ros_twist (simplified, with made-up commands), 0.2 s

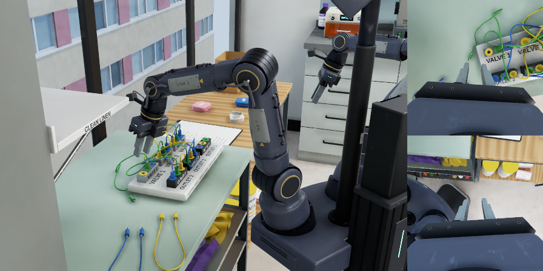R 332 -239 211, 26 27 -93, 71 -71 0, 30. L 394 446 166, 25 17 -95, 25 -96 -11, 28. Base. Camera -786 1046 788, 75 -53 -40, -58 -82 -1

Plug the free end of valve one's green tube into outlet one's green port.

right_twist: {linear: {x: 0.000, y: 0.004, z: 0.001}, angular: {x: 0.00, y: 0.00, z: 0.00}}
right_gripper: {position: 0.030}
left_twist: {linear: {x: -0.005, y: 0.113, z: -0.146}, angular: {x: -0.23, y: 0.86, z: -0.60}}
left_gripper: {position: 0.028}
cmd_vel: {linear: {x: 0.000, y: 0.000}, angular: {z: 0.00}}
